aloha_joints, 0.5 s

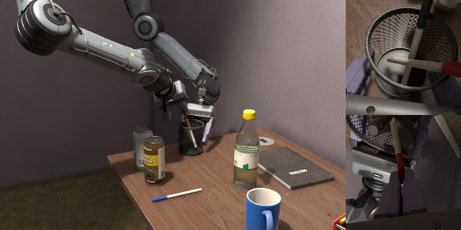R joints 36 34 -84 92 -22 -7 4, 380 34 867, 14 75 -65, -89 -19 -41, 8. L joints 18 -3 7 39 -67 -41 135, 422 12 772, -3 -77 -64, -100 4 0, 79. Torso joints 727. Base. Camera 788 -1109 1269, -34 88 -33, 93 36 0
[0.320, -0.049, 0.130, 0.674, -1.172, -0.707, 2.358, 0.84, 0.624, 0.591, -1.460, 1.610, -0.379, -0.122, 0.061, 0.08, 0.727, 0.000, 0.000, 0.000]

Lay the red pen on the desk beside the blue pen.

[0.321, -0.049, 0.130, 0.671, -1.170, -0.706, 2.355, 0.79, 0.682, 0.655, -1.433, 1.881, -0.461, -0.290, 0.211, 0.05, 0.728, 0.000, 0.000, 0.000]
